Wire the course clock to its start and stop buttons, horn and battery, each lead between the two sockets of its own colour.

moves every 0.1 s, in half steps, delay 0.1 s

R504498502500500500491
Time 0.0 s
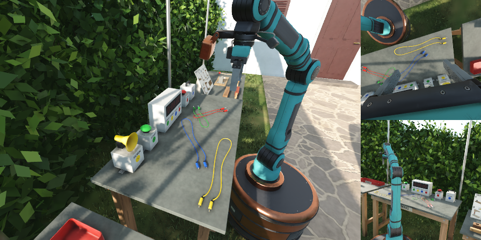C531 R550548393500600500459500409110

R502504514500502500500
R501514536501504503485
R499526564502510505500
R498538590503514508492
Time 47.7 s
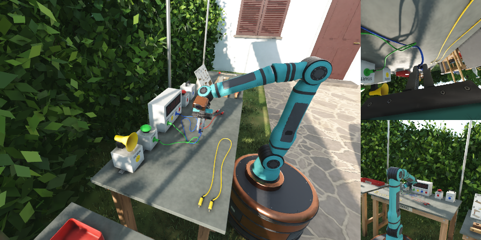C531 R530631444478562425596500472012

R521502635503540499500
R520504637503542499500
R520502637502542501500
R521502635502544501500
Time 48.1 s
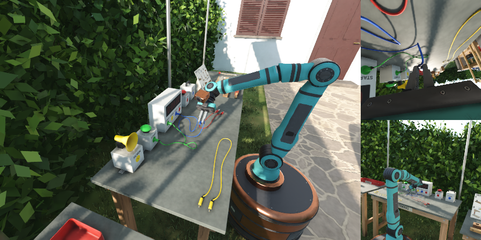C531 R534631468461563433586500449012

R520504637502544501500
R522502638503546499500
R521502640503546499500
R521502640503546499500
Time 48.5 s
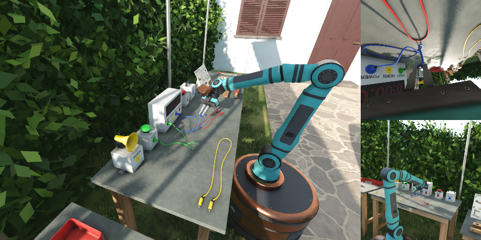C531 R537631492444563446570500428012

R521504640502546501500
R521502640500546500500
R521502640500546500500
R520502642503546499500
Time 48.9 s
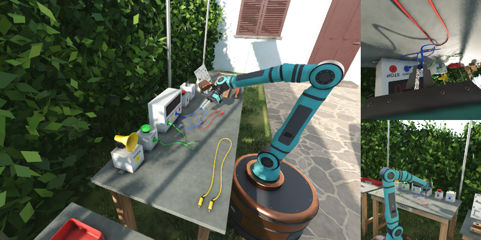C531 R541632517432562462548499412012

R520504642503546499500
R520502642503546499500
R520502642503544499500
R522502642503544499500
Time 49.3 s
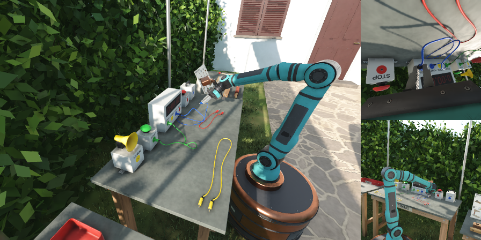C531 R544632541424563482523500403012

R522502642502542501500
R520502642502542501500
R520502642500540500500
R520502642501538498500
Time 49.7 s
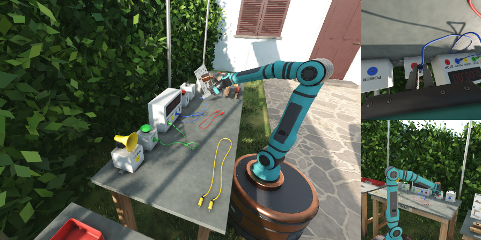C531 R548633566422563501498499400012

R519502641503538499500
R514506641503536499500
R500514632502534501500
R476528619502530501500
